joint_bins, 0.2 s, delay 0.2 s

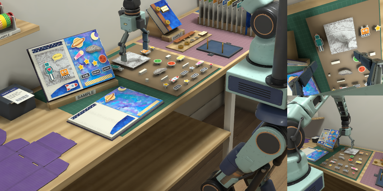R joints 1 47 11 83 -10 52 11, 600 60 77, -1 0 -100, 2 -100 0, 133. Torso joints 354. Base. Camera -633 1444 917, 57 -66 -49, -77 -63 -4

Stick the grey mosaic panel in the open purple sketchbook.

130 144 127 104 128 136 122 246 128 128 128 128
